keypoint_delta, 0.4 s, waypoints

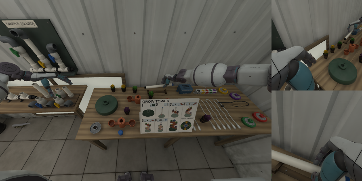R 288 665 662, -24 97 -1, -3 0 100, 19, tips 21 39 152, 29 78 154, 6 79 154. L -560 504 460, 38 90 -20, -47 0 -88, 119, tips 22 14 152, 30 -130 154, 6 -130 154. Base. Camera 786, 0 75 66, 100 0 0

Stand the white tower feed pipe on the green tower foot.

R478430498524504511518504481t503525491i500483494m500491497 L500500500 B500500500
